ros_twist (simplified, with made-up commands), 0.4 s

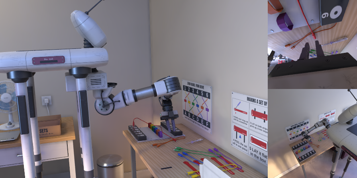R 671 143 69, 0 -44 -90, 100 1 -1, 21. Base. Camera 43 -1409 608, 24 96 -16, 97 -25 -5

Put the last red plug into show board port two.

twist: {linear: {x: 0.014, y: -0.020, z: -0.026}, angular: {x: -0.11, y: 0.00, z: 0.11}}
gripper: {position: 0.021}
cmd_vel: {linear: {x: 0.000, y: 0.000}, angular: {z: 0.000}}
